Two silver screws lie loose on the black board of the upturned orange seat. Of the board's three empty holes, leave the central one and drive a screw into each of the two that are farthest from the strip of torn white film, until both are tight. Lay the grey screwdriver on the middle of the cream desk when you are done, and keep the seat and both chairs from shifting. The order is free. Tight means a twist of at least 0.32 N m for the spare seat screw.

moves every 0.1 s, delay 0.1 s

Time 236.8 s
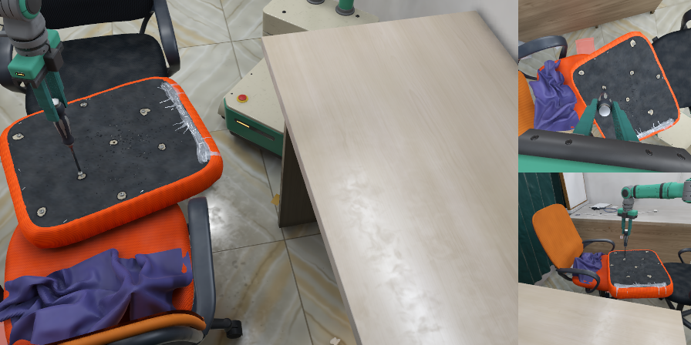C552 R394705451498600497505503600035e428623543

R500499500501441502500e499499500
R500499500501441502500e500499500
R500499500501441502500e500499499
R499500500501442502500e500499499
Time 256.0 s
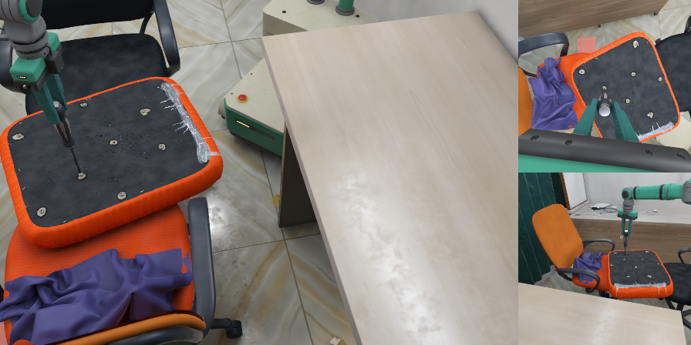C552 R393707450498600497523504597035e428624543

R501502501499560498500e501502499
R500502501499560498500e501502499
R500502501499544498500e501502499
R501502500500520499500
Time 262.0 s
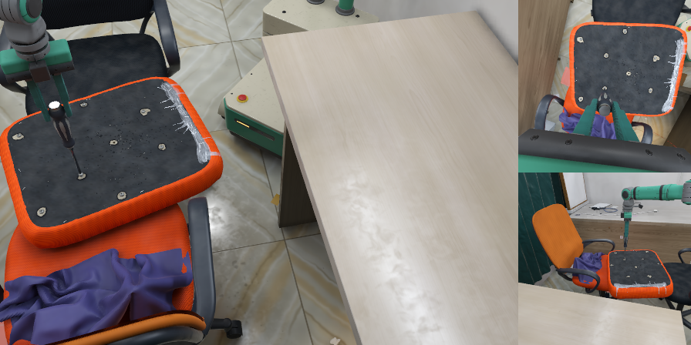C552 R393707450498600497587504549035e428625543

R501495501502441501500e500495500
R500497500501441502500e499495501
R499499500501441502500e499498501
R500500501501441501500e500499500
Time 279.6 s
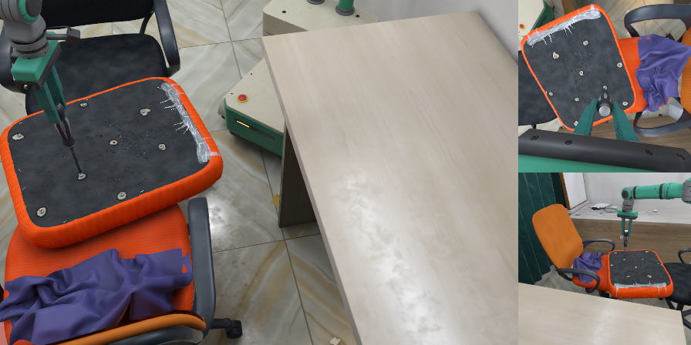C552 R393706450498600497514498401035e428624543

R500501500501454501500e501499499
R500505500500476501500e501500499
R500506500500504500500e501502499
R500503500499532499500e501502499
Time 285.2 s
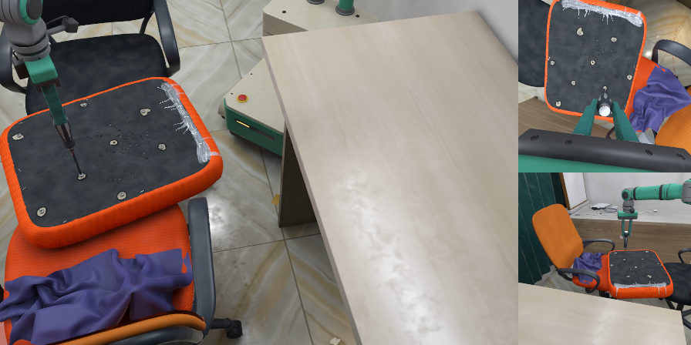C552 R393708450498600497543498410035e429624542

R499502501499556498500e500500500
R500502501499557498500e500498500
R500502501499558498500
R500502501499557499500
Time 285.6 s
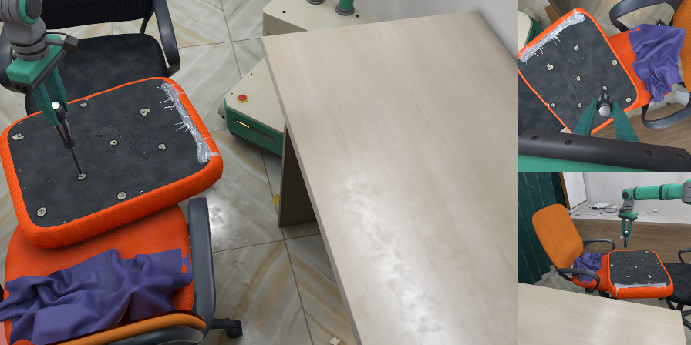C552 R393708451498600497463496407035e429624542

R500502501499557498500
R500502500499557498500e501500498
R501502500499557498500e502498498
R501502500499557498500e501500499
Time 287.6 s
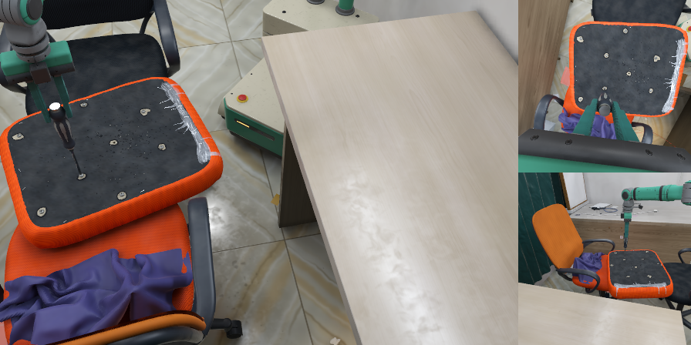C552 R393708450498600497593503537035e429626542

R501498501501476501500
R501495501501451501500
R500495500502442501500
R500498500502441502500e501496498
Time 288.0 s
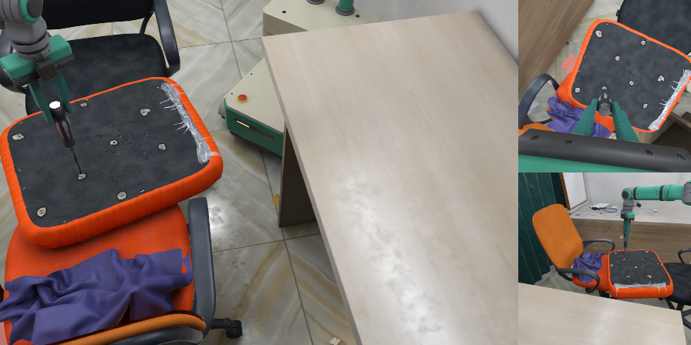C552 R393707451498600497566504575035e428626543

R501499500501441502500e499496501
R499498501501441502500e498497502
R500499500501441501500e500499500
R500500500502441502500e500499499
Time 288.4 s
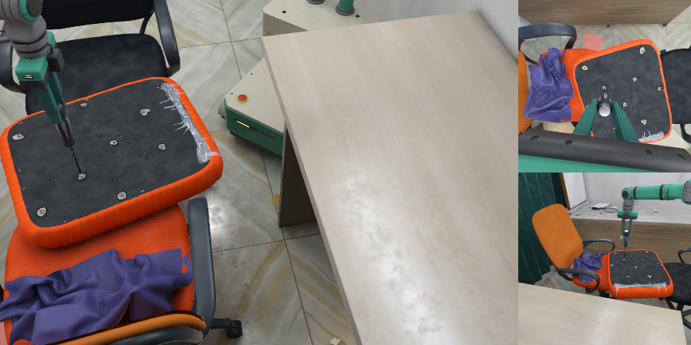C552 R393706451498600497472503596035e428624543

R500500501502441502500e500499500
R500499500501441502500e500499500
R499499500501442501500e500499500
R500500500501443502500e500499500
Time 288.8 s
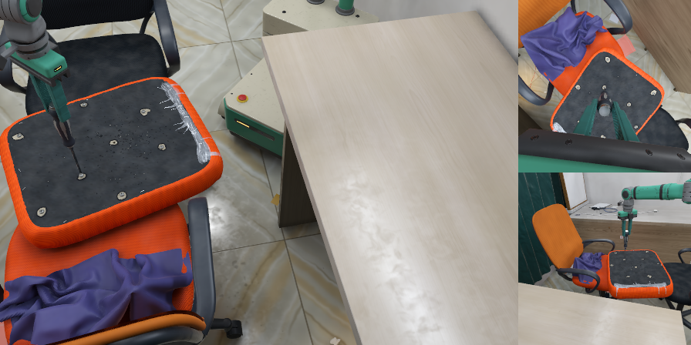C552 R393706451498600497408500540035e428624543

R500500500501443502500e500499500
R500499500501443502500e500499500
R500499500501444502500e500499499
R500499500501444502500e500499499
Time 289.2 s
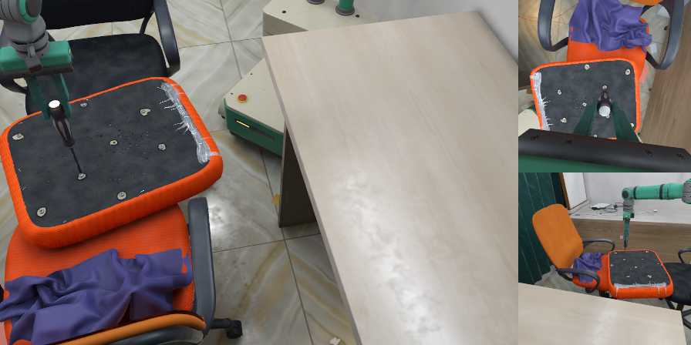C552 R393706451498600497406497467035e428624543

R499499499501444502500e501499499
R499499499501443502500e501499499
R500500500501443502500e500499500
R500500500501444502500
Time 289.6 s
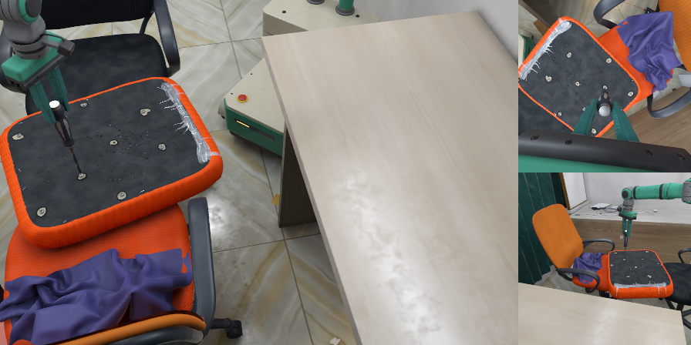C552 R393706451498600497463497407035e429623542

R500499500501444502500
R500499499501444501500
R500501499501454501500e502499498
R501505500501476501500e501500498
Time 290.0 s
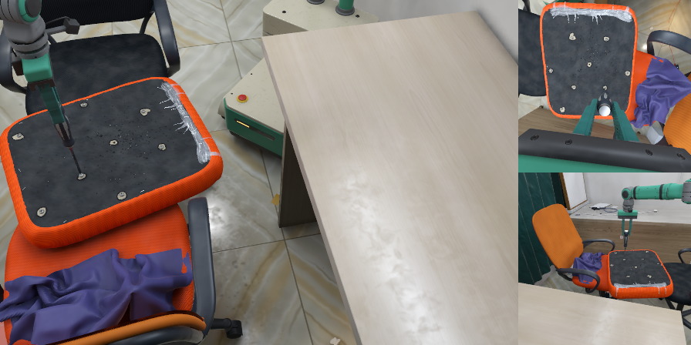C552 R393707450498600497549498413035e429624542

R500506501500504500500e501502500
R500504500499532499500e500502500
R499502500499550498500e500501500
R500502500499556498500e500502500
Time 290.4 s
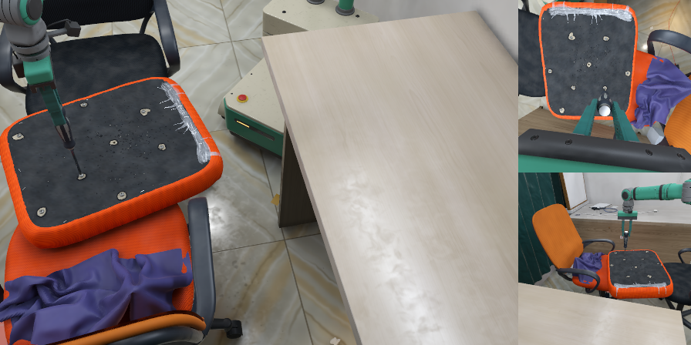C552 R393708450498600497515497401035e429624542

R500502501499558499500e499502501
R500502501499558499500e499501501
R499502501499557498500e500501501
R500502501499557498500e500502500
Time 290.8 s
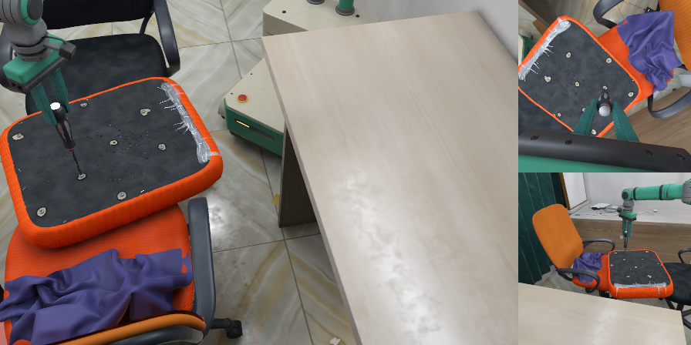C552 R393708451498600497436496423035e429624542

R501502501499557499500e500502500
R500502501499557498500e500502500
R500502501499558498500e501501499
R501502500499558498500e501501499
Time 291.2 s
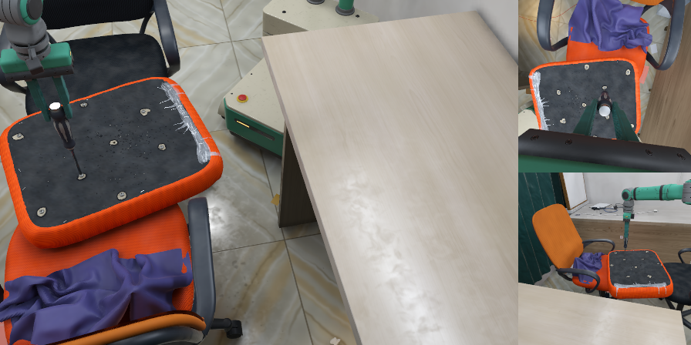C552 R393708451498600497400498498035e428625543

R501502500499557499500e501502499
R501502501499558498500e501502499
R500502501499559498500e501502499
R500502500499560498500e501502499
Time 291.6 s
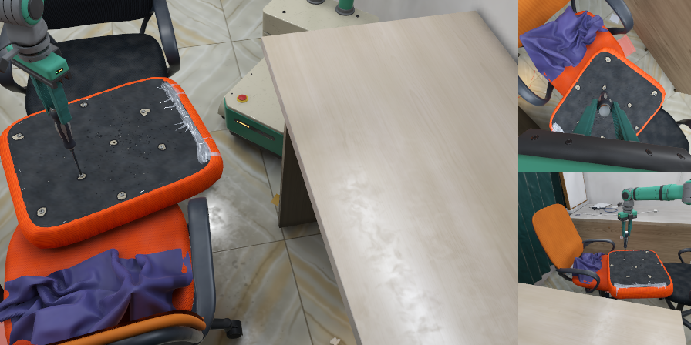C552 R393708451498600497426501567035e428625543

R500502500499560498500e502502498
R500502500499560498500e501502499
R501502500499560498500e501502499
R501502500499560498500e501502499
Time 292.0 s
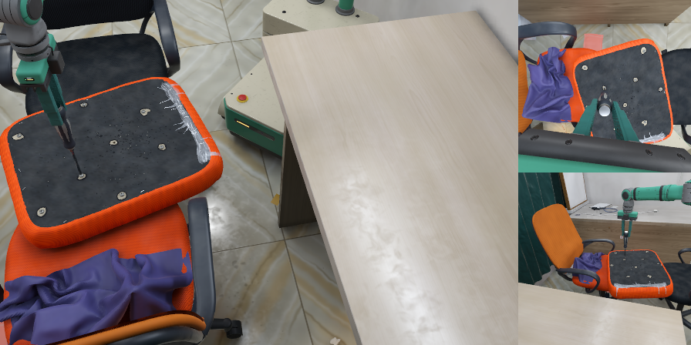C552 R393708450498600497516504599035e429625543

R500502500499560498500e502502498
R500502501499560498500e502502498
R500502501499559498500e501502499
R500502501500541498500e501501499
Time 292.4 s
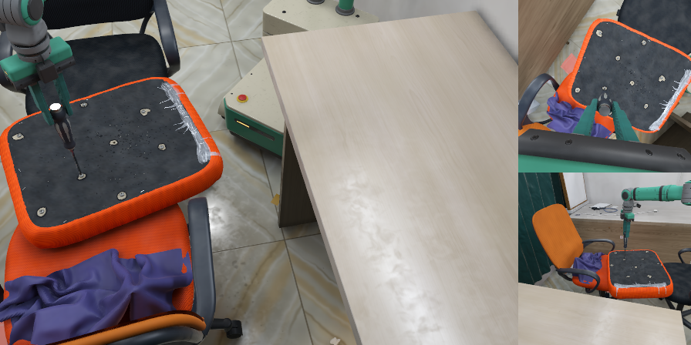C552 R393708450498600497581504559035e429626543

R500502501500517499500
hold
hold
R501498500501476501500
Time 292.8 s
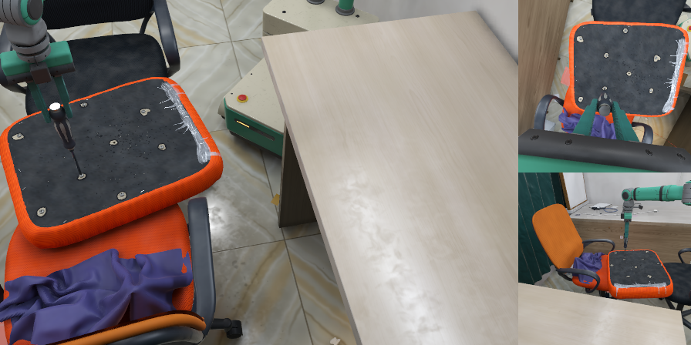C552 R393708450498600496593503537035e429626543

R501495500502451502500
R501495500502442502500
R500497500502441501500e500496499
R500499501502441501500e500496500
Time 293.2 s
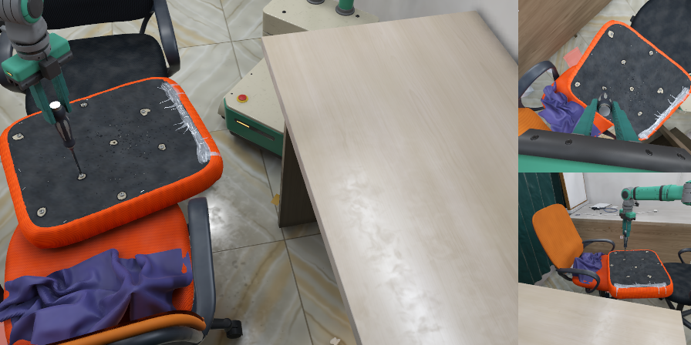C552 R393707451498600497538503592035e429625543

R500499501501441502500e499497500
R500500501501441502500e499499501
R500499500501441501500e500499500
R500499500502441501500e501499499
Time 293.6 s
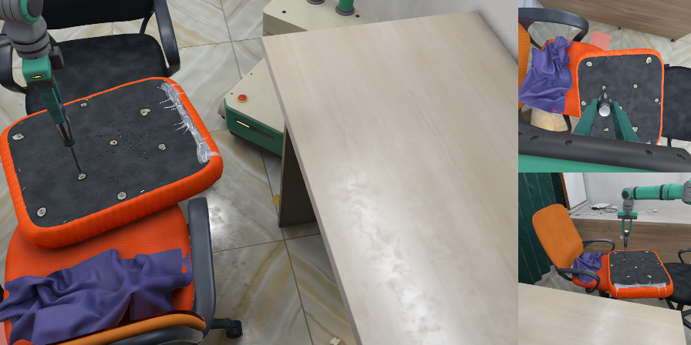C552 R393707451498600497452502588035e428624543

R499499500502441502500e500499499
R499500500501441502500e500499500
R500500500501443502500e499499501
R500499500501444502500e499499501
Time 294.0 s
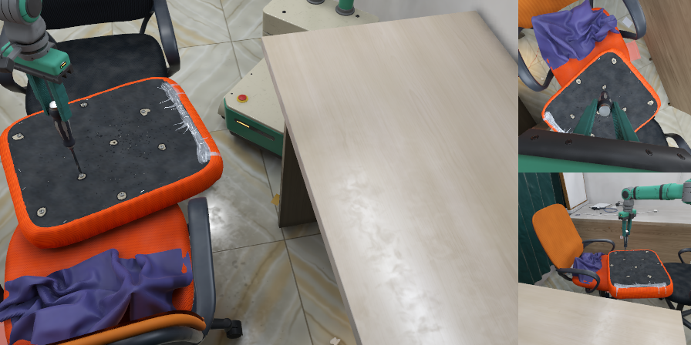C552 R393707451498600497404499529035e428624543

R500499500501444502500e500499500
R499500500501443502500e500499499
R499500499501443502500e501499499
R500499499501444502500e501499499
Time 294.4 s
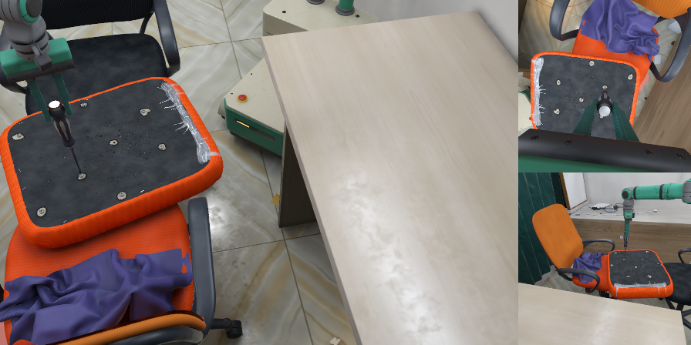C552 R393707451498600497421497439035e428624543

R500499500501444502500e500499500
R500499500501444502500e500499500
R500499500501444501500e500500499
R500499499501443501500e501500499
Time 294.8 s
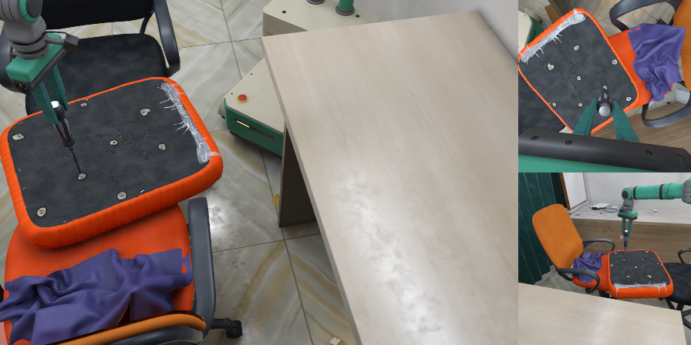C552 R393707451498600497493497400035e429624542

R500500499501443502500e500499500
R500502500501454502500
R500504500500477501500
R500505500500504499500
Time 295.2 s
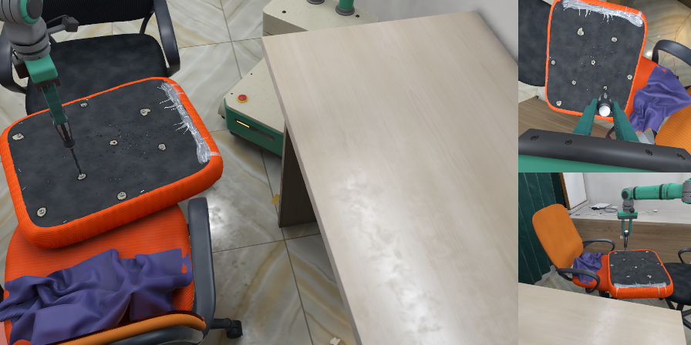C552 R393707450498600497553499415035e429624542

R500503500499532499500
R500502500499550499500
R499502501499556498500e500500500
R500502501499557498500e500498500
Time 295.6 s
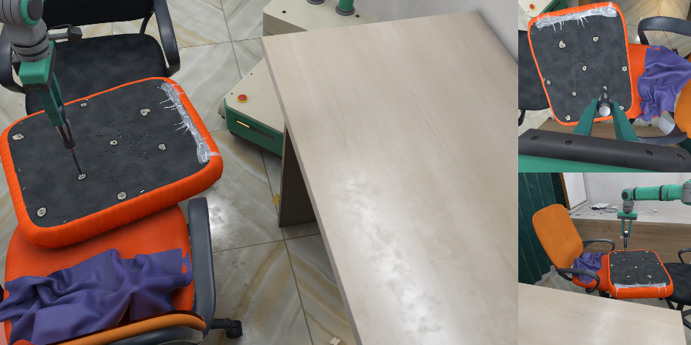C552 R393708450498600497504497400035e429625542

R500502501499558498500e499500501
R500502501499557498500e500502501
R500502501499557498500e500502500
R501502501499557498500e500501500
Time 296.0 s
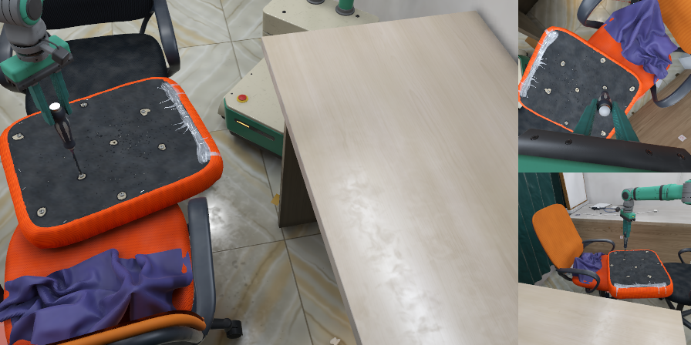C552 R393708451498600497428496431035e429625542

R501502501499557499500e501501500
R501502500499557498500e501502499
R500502501499557498500e501502499
R501502500499557498500e501502499
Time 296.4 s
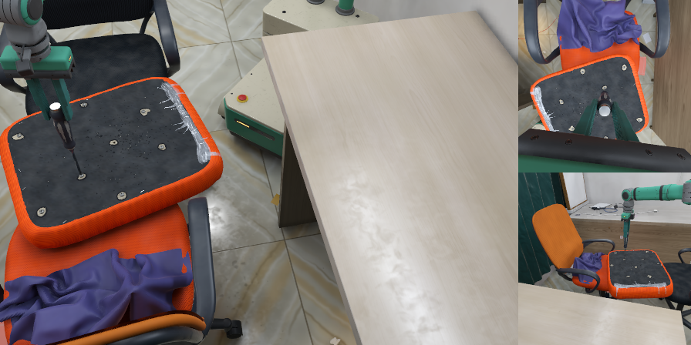C552 R393708451498600497402499519035e428625543

R501502500499558498500e501502499
R501502500499559498500e502502499
R501502500499560498500e501502499
R500502500499560498500e501502499
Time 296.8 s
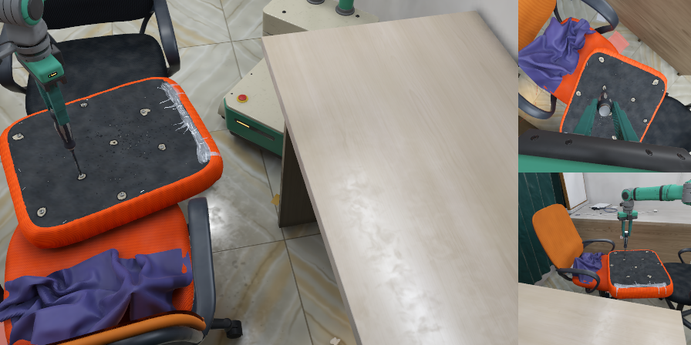C552 R393708451498600497442501582035e429625543

R500502500499559498500e501501499
R500502500499560498500e501501499
R501502500499560498500e501502499
R501502500499560498500e501502499
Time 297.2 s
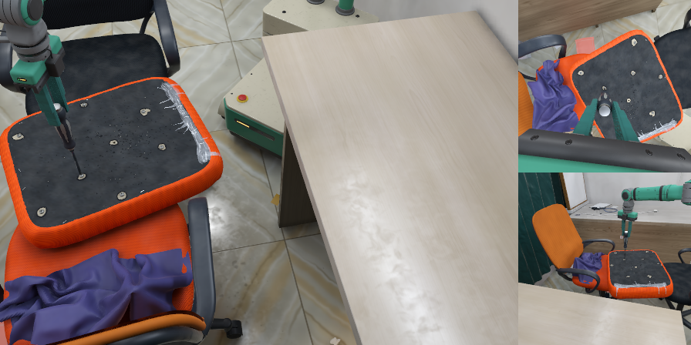C552 R393708450498600497528504596035e429625543

R500502500499560498500e501502499
R500502501499558498500e502502499
R500502501499540498500
R500502501500516499500
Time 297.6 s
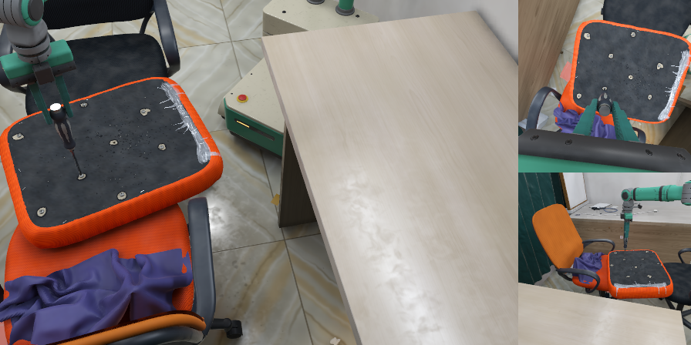C552 R393708450498600497592503540035e429626543

hold
hold
R501498501501476500500
R501495501501451501500
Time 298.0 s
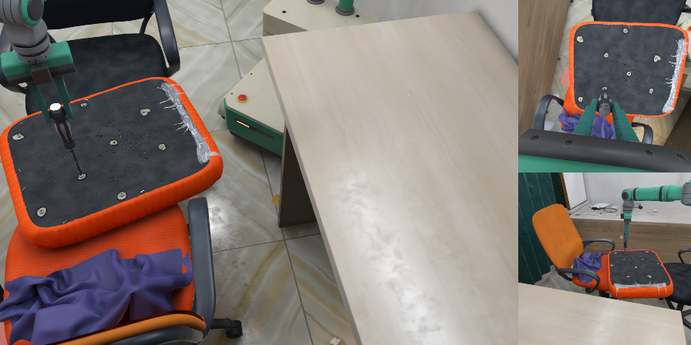C552 R393708450498600497587503550035e429626543

R501495501502442502500e500495500
R500498500502441502500e500495498
R500498500501441502500e501497499
R499499501501441501500e499499500
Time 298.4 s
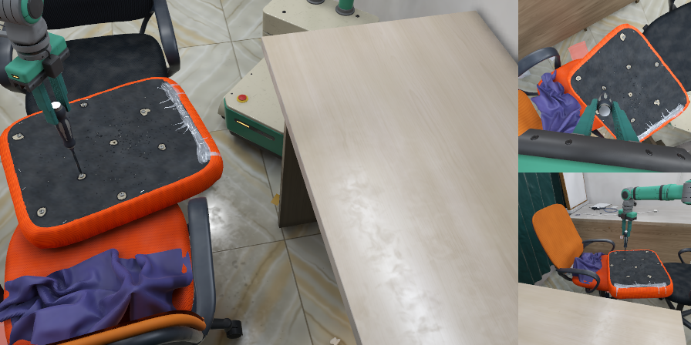C552 R393707451498600497517503599035e428625543

R500499501501441501500e500499500
R500500500502441502500e500499499
R500499500501440503500e500499500
R500499500501441502500e500499500
